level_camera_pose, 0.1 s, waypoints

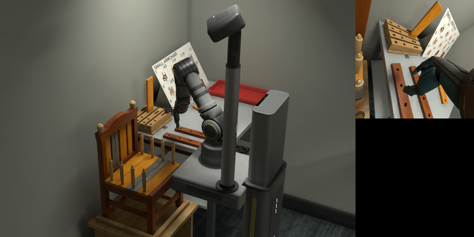R -4 1367 2486, 0 100 -1, -16 1 99, 25, tips 13 13 105, 13 65 105, 5 37 61. Base. Camera 1782, 0 47 88, 100 0 0
R499842872500600499484501599025t500500500i500500500m500500500 B500500500

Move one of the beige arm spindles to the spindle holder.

R486845858500600499454501589016t501507499i501491499m500500499
